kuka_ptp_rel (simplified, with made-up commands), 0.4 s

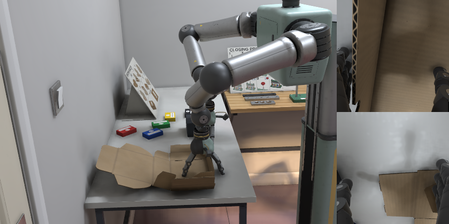R joints 83 33 -122 124 -68 -30 94, 352 -186 843, 9 -9 -99, 9 99 -9, 126, tips 0 -76 145, 23 74 147, 0 74 147, -23 74 147. L joints 80 17 -118 102 -61 -14 -5, 408 63 817, -1 0 -100, 100 3 -1, 126, tips 0 76 145, 23 -74 147, 0 -74 147, -23 -75 147. Torso joints 820. Base. Camera 657 1471 1598, -8 -94 -34, -99 11 -6

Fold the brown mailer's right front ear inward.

R: PTP_REL {A1 0.28, A2 -6.23, A3 4.15, A4 -11.54, A5 1.36, A6 11.09, A7 -5.32}
L: PTP_REL {A1 0.25, A2 0.08, A3 0.13, A4 0.38, A5 -0.23, A6 0.07, A7 0.27}
L: GRIP(117.0)
L: SET_thumb({thumb_x 0.0, thumb_y -1.0, thumb_z 0.6})
SET_torso({t1 -2.4})
